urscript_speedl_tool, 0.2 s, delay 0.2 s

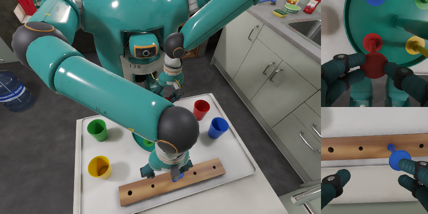R 33 449 119, 0 100 0, 96 0 28, 60, tips 0 -39 146, 12 37 146, -12 38 147. L 50 489 409, -3 100 -2, -96 -3 -29, 23, tips 0 21 144, 12 -19 145, -12 -19 145. Base. Camera 628, 3 80 60, 100 -4 0

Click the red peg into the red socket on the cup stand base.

speedl(in_tool([-0.003, 0.059, 0.022, 0.00, 0.00, 0.00]), a=5) # right
rq_move(135) # right
set_thumb([0.000, 0.000, 0.000]) # right
set_index([0.000, 0.000, 0.000]) # right
set_middle([0.000, 0.000, 0.000]) # right
speedl(in_tool([0.002, 0.017, -0.057, 0.05, 0.01, 0.04]), a=5) # left
rq_move(216) # left
set_thumb([0.000, 0.020, 0.005]) # left
set_index([0.000, -0.006, -0.001]) # left
set_middle([0.000, -0.012, -0.001]) # left
set_base([0.000, 0.000, 0.00])
